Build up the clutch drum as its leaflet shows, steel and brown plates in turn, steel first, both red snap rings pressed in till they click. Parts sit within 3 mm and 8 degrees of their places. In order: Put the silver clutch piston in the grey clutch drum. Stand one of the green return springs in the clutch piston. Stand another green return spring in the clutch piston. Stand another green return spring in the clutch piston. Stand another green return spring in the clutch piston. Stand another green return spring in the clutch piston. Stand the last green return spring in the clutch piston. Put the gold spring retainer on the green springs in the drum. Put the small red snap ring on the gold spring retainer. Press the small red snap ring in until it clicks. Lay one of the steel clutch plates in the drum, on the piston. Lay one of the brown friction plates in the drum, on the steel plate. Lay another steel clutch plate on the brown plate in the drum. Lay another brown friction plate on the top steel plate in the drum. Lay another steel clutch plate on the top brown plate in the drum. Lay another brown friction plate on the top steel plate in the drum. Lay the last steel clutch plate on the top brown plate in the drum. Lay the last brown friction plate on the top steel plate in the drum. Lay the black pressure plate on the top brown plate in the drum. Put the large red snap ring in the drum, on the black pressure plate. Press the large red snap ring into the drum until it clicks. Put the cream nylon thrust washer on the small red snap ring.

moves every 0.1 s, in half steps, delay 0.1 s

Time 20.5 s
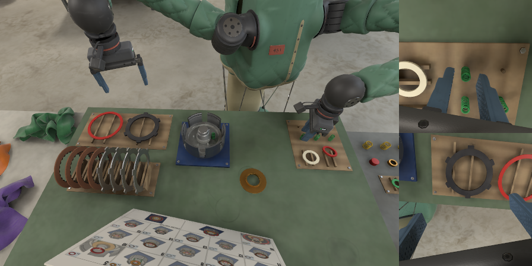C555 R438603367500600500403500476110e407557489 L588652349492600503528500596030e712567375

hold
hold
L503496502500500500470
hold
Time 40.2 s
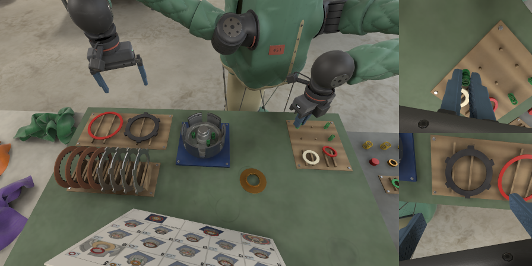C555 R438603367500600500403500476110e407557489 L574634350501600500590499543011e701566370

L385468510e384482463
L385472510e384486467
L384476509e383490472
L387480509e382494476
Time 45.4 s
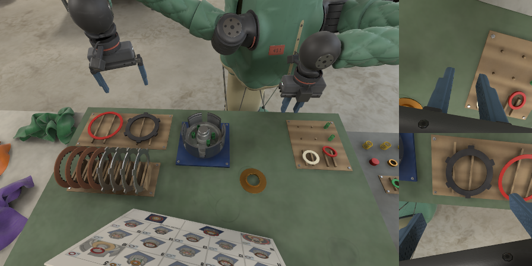C555 R439603367500600500403500476110e407557489 L572629359499600500600501493030e696568366

L612530507501522498500e598542542
L609532508498522499500e594544546
L612536507498522499500e597548553
L602538508501522498500e587546551
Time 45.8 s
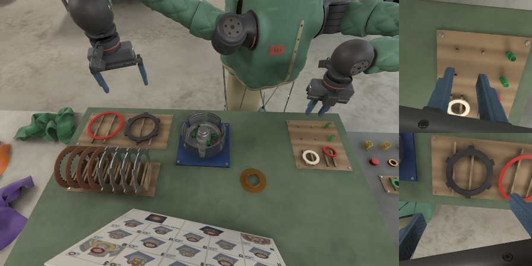C555 R439603367500600500403500476110e407557489 L595636361500600500597500476030e718577376

L593542507501522498500e578546549
L567542505500518500500e552538537
L541534504500510500500
L518518503
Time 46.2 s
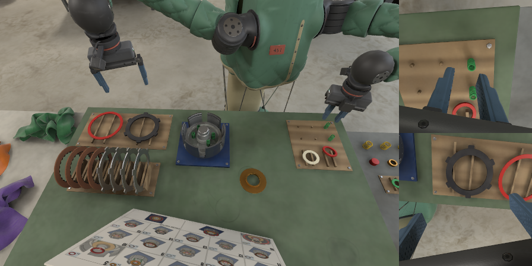C555 R439603367500600500403500476110e407557489 L612645361499600500593501463030e735585387

L506506502500502500500
hold
hold
hold
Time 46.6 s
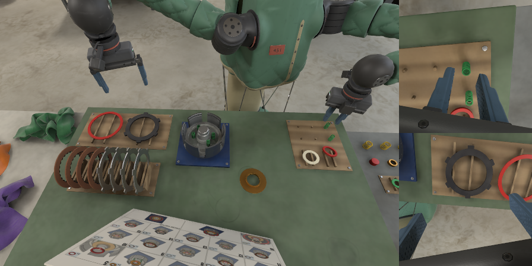C555 R438603367500600500403500476110e407557489 L613647361500600500592501462030e737587388

hold
L502512501
L502528501
L502532501
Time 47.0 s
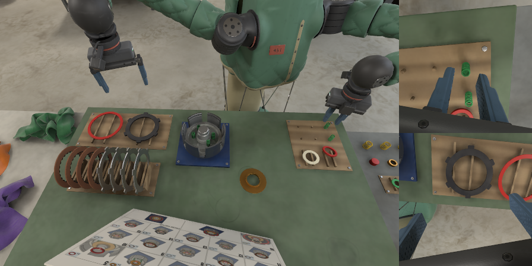C555 R439603367500600500403500476110e407557489 L613648361500600500592501462030e737588388

L502524501
L500512503
L502502504498500499500
hold
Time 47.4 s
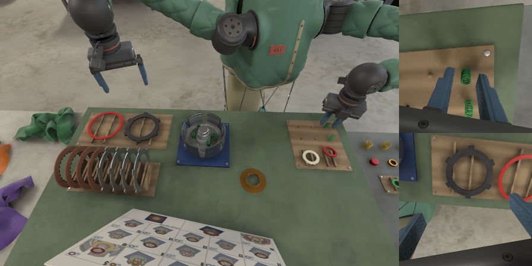C555 R439603367500600500403500476110e407557489 L613653361500600500592501462030e737591387

hold
hold
L502498501500500500470
hold
hold
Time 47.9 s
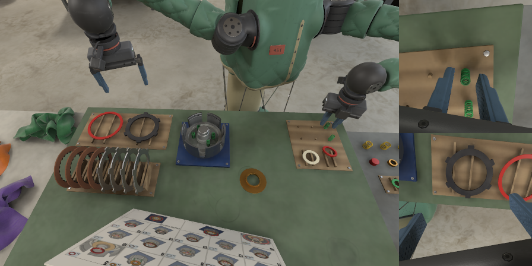C555 R439603367500600500403500476110e407557489 L614653361500600500592500462026e737591387

hold
L500486503
L500468503
L487448498
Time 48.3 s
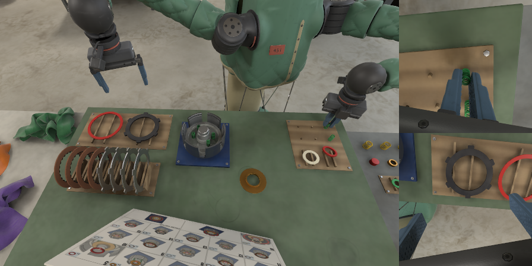C555 R439603367500600500403500476110e407557489 L614652361500600500592500462011e737591387

L460436494e461460472
L429432490e431452452
L409442487e415456440
L401456484e405470436
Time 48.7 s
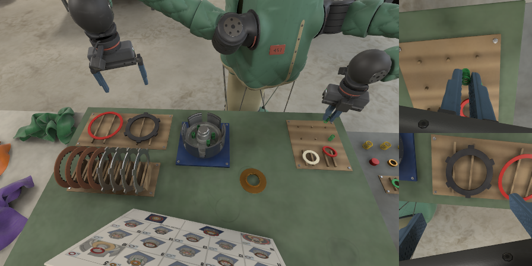C555 R439603367500600500403500476110e407557489 L606640360500600500592500462011e729583383

L395460483e400472437
L397468484e396476442
L394470484e394480445
L395472483e392480452
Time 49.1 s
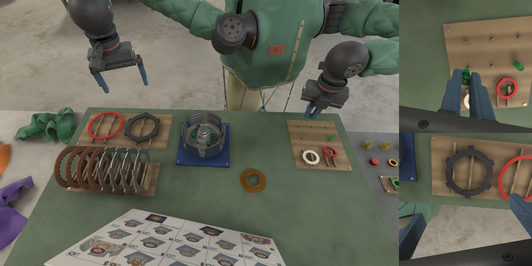C555 R438603367500600500403500476110e407557489 L585633356501600500592500462011e709576371

L392474483
L392478483
L391480482
L391482482e385490469
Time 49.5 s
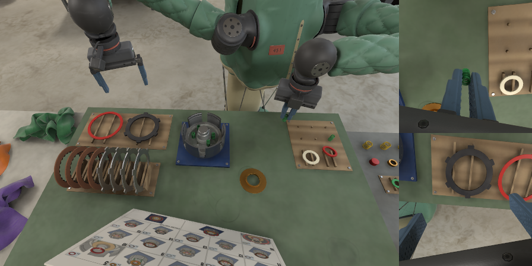C555 R438603367500600500403500476110e407557489 L562628352501600500592499462011e688572362

L391482482e383488475
L391484482e386492479
L391486482e383498482
L389488484e381502485
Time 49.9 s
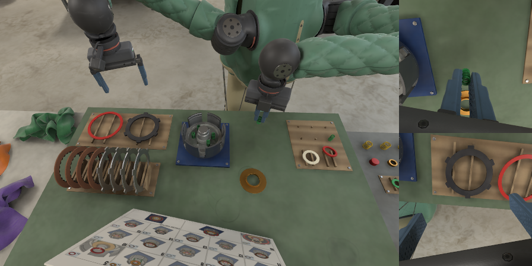C555 R438603367500600500403500476110e407557489 L540625348501600500592500462011e666569357

L389490484e382504491
L391492482e381506495
L391496482e381510500
L395500483e383512504
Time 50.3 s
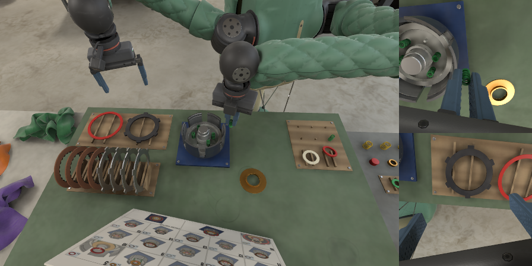C555 R438603367500600500403500476110e407557489 L517623344501600501592500462011e642569355

L397506484
L417514486
L442522492
L472518495
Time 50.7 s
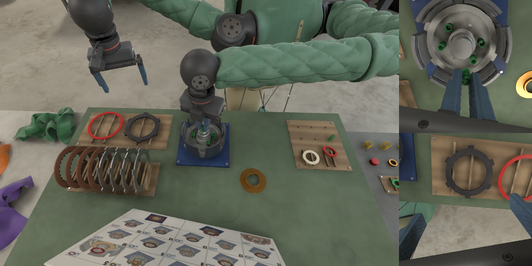C555 R438603367500600500403500476110e407557489 L496625341501600500592499462011e621571356

L493508500
hold
hold
hold
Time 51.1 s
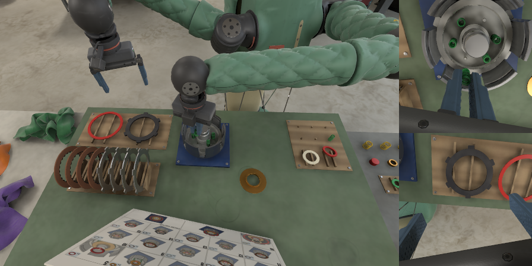C555 R439603367500600500403500476110e407557489 L492628340500600500592500462011e618573356

L500512503
L502528504
L502540504
L502538504
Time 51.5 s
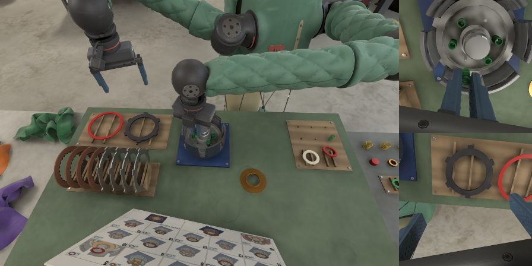C555 R438603367500600500403500476110e407557489 L492631340500600500592500462011e618574356

L502540504
L500540503
L502534501
L502524501
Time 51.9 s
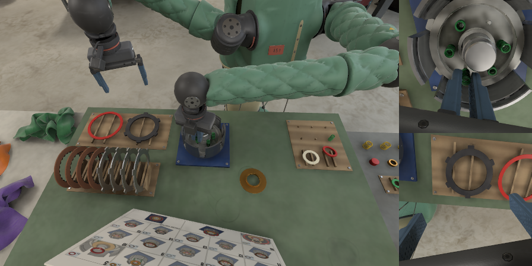C555 R438603367500600500403500476110e407557489 L492640340500600500592500462011e618579355

L503510502
L502500504500500500512
hold
hold
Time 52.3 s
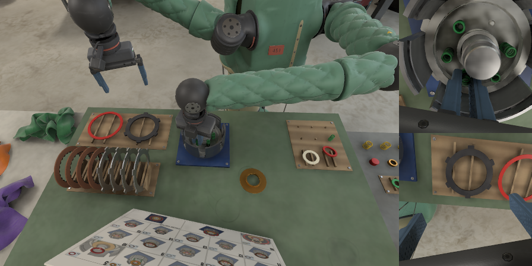C555 R438603367500600500403500476110e407557489 L492643340500600500592500462011e618580354

hold
L502494501
L502478501
L503456502
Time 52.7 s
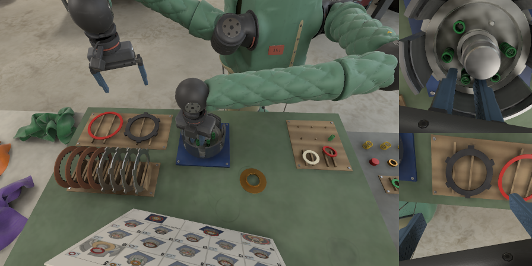C555 R438603367500600500403500476110e407557489 L492643340500600500592500462023e618580354

L517430504
L537414506
L569420507e555462502
L595442508500500500507e582470498
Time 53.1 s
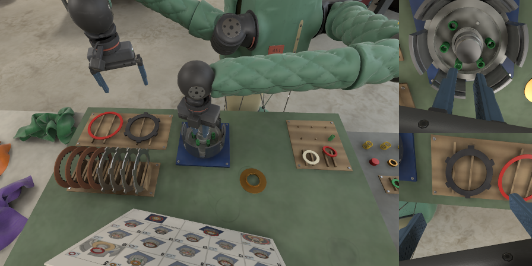C555 R438603367500600500403500476110e407557489 L497629340500600500592500462023e621574355

L612464507e596484496
L616478508e602494498
L618490509e603502499
L614498511e601506502
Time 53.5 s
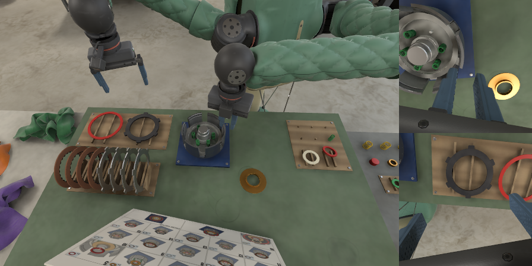C555 R439603367500600500403500476110e407557489 L519622341500600499592500462023e642569355

L618504512e606508506
L617508511
L617512511
L615516510
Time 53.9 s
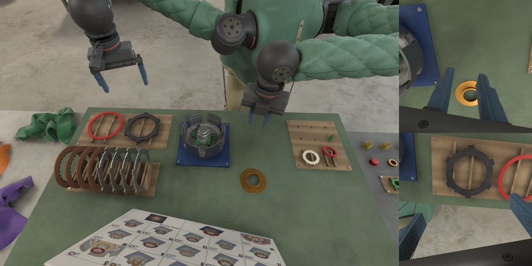C555 R439603367500600500403500476110e407557489 L542624343500600499592500462030e665569357

L616516508e600520521
L616518508e601518527
L615522510e599522530
L614524511e601526534
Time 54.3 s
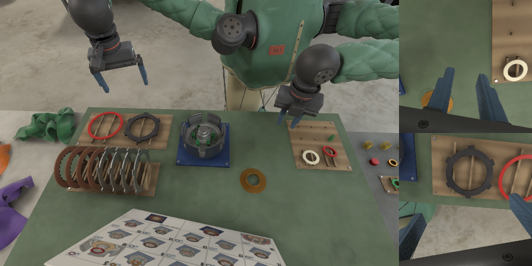C555 R439603367500600500403500476110e407557489 L566628344500600500592500462030e688573362

L612526510e596528538
L612528510e595530542
L611532509e593534545
L608534510e590534549
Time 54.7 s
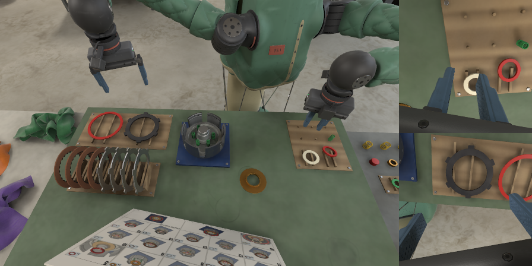C555 R439603367500600500403500476110e407557489 L589634346500600500592500462030e710578370

L604540509e585536550
L594542509e574536547
L569540507e550534533
L541534504e529526518
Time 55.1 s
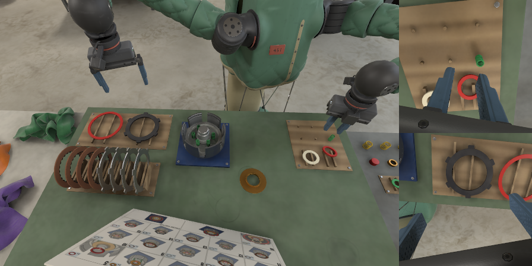C555 R439603367500600500403500476110e407557489 L609643348500600500592500462030e728585381

L518518503
L506506502
hold
hold
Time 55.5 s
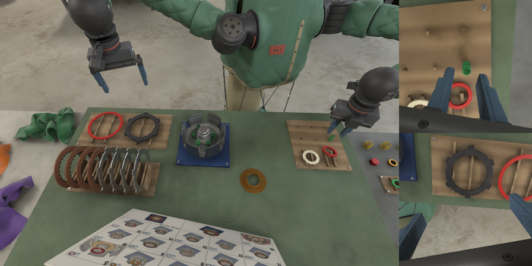C555 R438603367500600500403500476110e407557489 L612646348500600500592500462030e733588384

hold
hold
L503514502
L505528503
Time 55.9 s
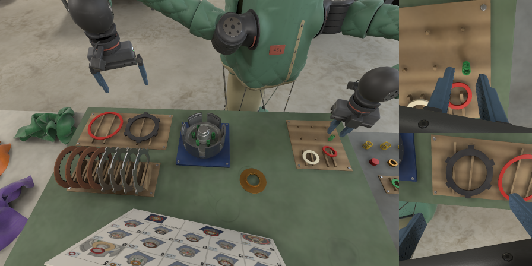C555 R439603367500600500403500476110e407557489 L612646348500600500592500462030e733588384

L505532503
L502522501
L502512501
hold
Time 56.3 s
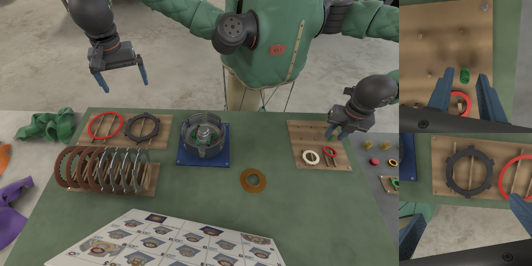C555 R439603367500600500403500476110e407557489 L613653348500600500592500462030e733591384

L500498503
L500496503500500500470
hold
hold
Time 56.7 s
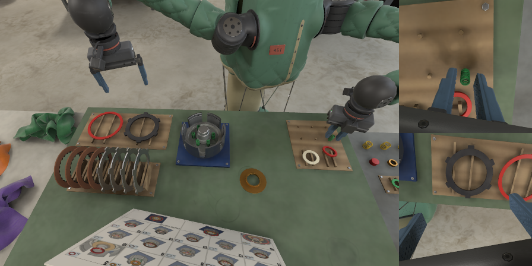C555 R438603367500600500403500476110e407557489 L613653348500600500592500462013e733592384

hold
L500494503
L500480503
L496460502
L473440503e474466484
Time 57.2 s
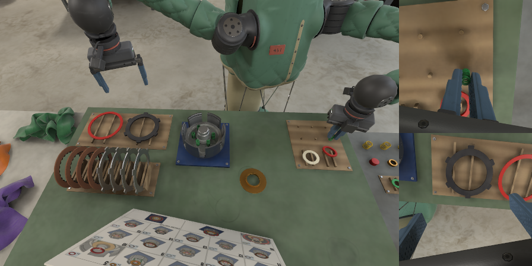C555 R439603367500600500403500476110e407557489 L613652348500600500592500462011e733591384

L447432507e453456470
L419438507500500500500e430458454
L405450507e416466446
L397460508e406472442
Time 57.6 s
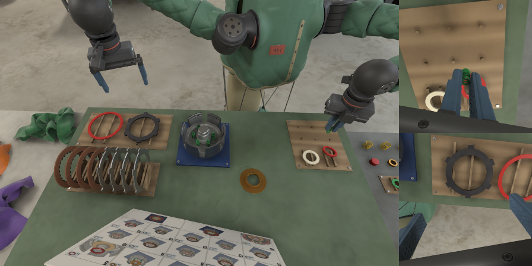C555 R438603367500600500403500476110e407557489 L603639348500600500592500462011e725583379

L394464509e402476444
L393466510e397474448
L393472510e397478452
L394474509e393478457
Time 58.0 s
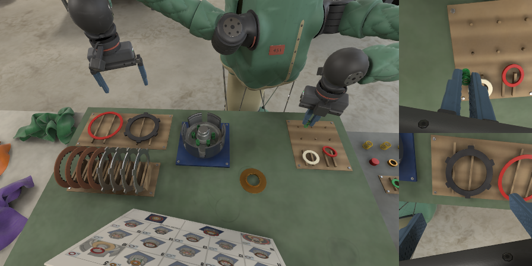C555 R439603367500600500403500476110e407557489 L581632350501600500593500462011e705576368

L391476509e391482460
L393478510e390486465
L390478511e386488467
L388480510e385486473
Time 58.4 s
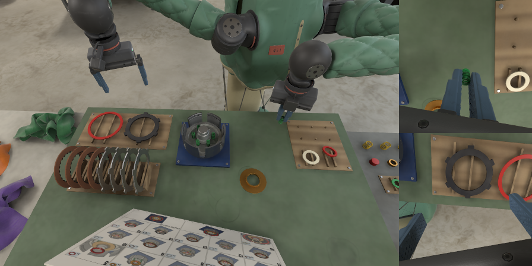C555 R438603367500600500403500476110e407557489 L559628351501600500593500462011e684572361

L391484509
L391486509
L392488508
L391490509
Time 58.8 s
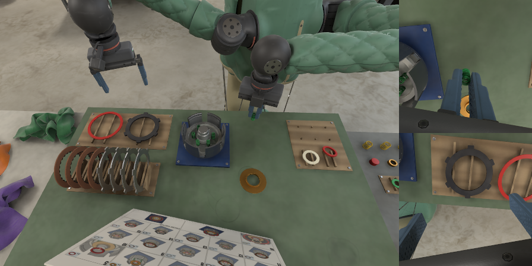C555 R438603367500600500403500476110e407557489 L536625352501600500593500462011e662569356

L393494510e386500496
L395500510e388502500
L401506509e394508502
L427514507e417514500
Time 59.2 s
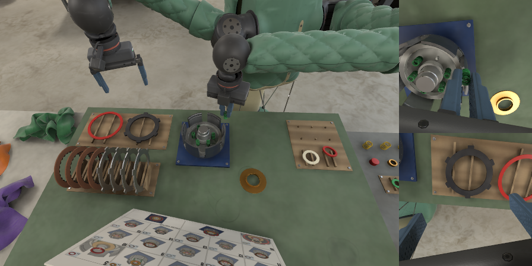C555 R438603367500600500403500476110e407557489 L513624354501600501592500462011e640568355

L458518505
L484512501
hold
hold
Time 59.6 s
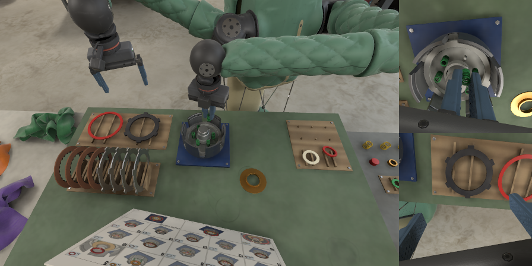C555 R438603367500600500403500476110e407557489 L502628355500600500593500462011e629569356

hold
L501498506
L501500506
L501508506
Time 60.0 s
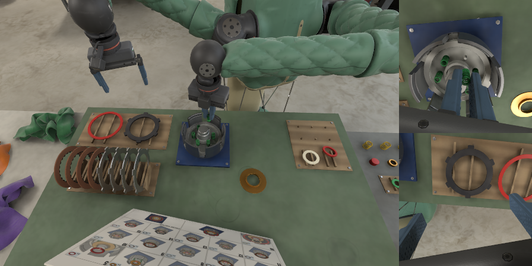C555 R438603367500600500403500476110e407557489 L502628355500600500592500462011e629569356

L502520504
L500528503
L502532501
L500532503
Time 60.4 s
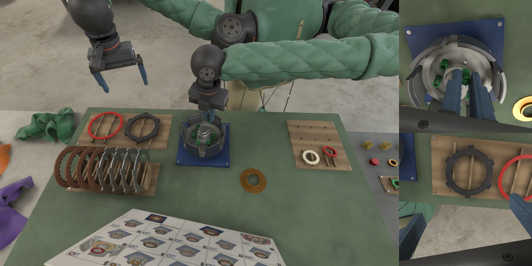C555 R438603367500600500403500476110e407557489 L502632355500600500593500462011e629571355

L502532504
L502532504
L502530501
L500526503
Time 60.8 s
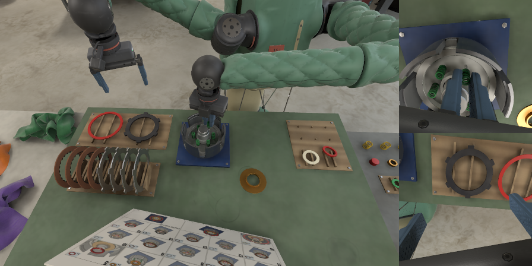C555 R438603367500600500403500476110e407557489 L502639355500600500593500462011e628575354

L500518503
hold
L503500502500500500512
hold
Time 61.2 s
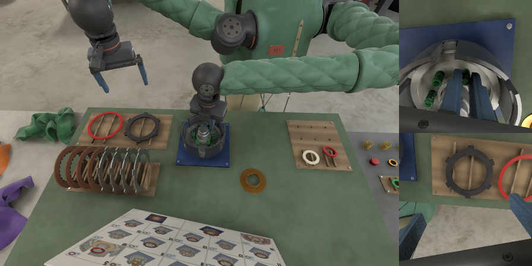C555 R438603367500600500403500476110e407557489 L502643355500600500592500462011e628577353

hold
L500496503
R502496501 L500494503
R504496491 L500478503
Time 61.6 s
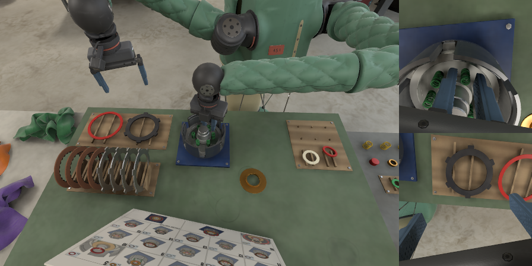C555 R439603367500600500403500476110e407557489 L502643355500600500592500462023e628577353

R508494474500502500500 L503460500
R513502446500506500500 L507434493
R517510424500510500460 L517418483e508464510
R521518410500512500460 L535422461500496500500
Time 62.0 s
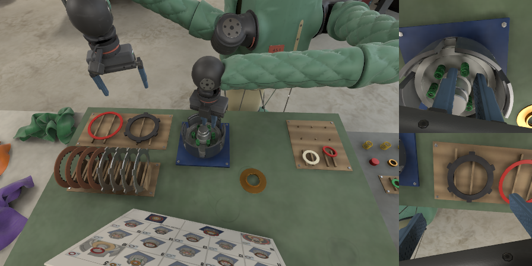C555 R440603361500600500403500478110e405557482 L503636354500600500593500462023e629574354

R523518408499516502460 L552440439500494500540
R522520406497518500460 L562464426500494500540
R523522404497518500460 L569484419500494500540
R521526407498518499460 L566504419500494500540
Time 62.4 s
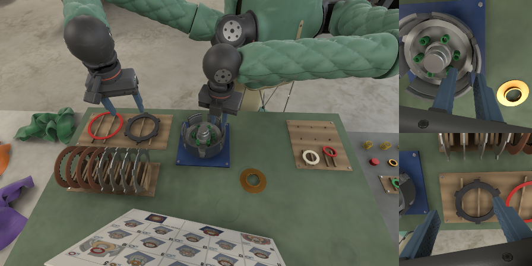C555 R444607342500600501401500488070e402558461 L512624343500600500594500465024e638569355

R521528407500518500465 L569516419500494500520
R519530411499516502500e493546388 L564530423500494500500
R518530422497516500500e497544403 L560540428497494500500
R513526446497512500500e499536428 L556552434497494500500
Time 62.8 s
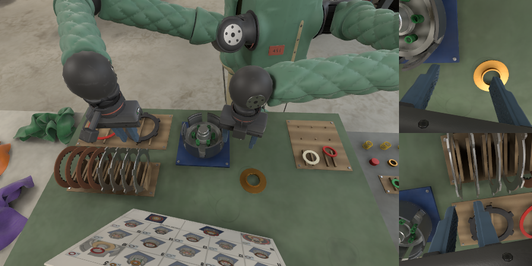C555 R448614322500600501400500501022e400565439 L525627326500600501595500469066e649573354

R507520469498508499500e500528451 L553564442498494499500
R505508489e499518473 L541574455500494500500
Re498516482 L530580467500494500500
L517564483
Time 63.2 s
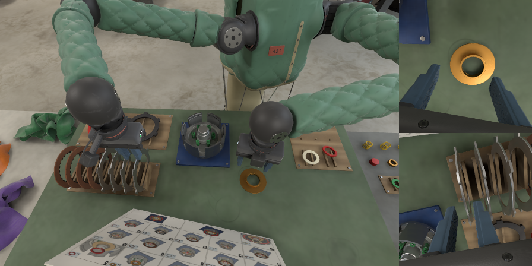C555 R449619314500600501400500507022e400569430 L535641313500600501596500473066e656581352

R500496503499500502500 L506544495
L502522501
L500506503500498500500
hold
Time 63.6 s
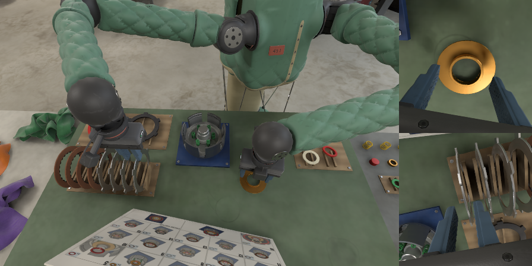C555 R449619313500600500400500507022e400569430 L537652310500600500597500474066e657587351

hold
L503510500
L503522500
L503526500
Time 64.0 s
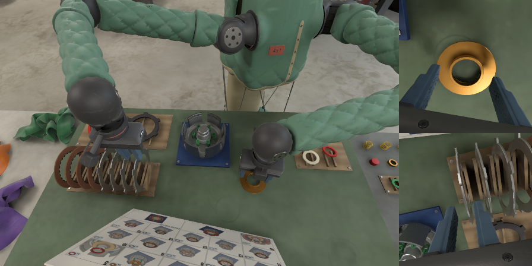C555 R449619313500600500400500507022e400569430 L537652310500600501597500475066e657587351

L502518501
hold
L502500504
hold
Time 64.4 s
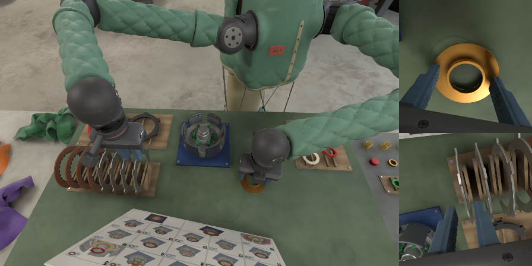C555 R449619313500600500400500507022e400569430 L537657310500600501597500475066e657590350

L502498501499500502472
L502498501
hold
hold
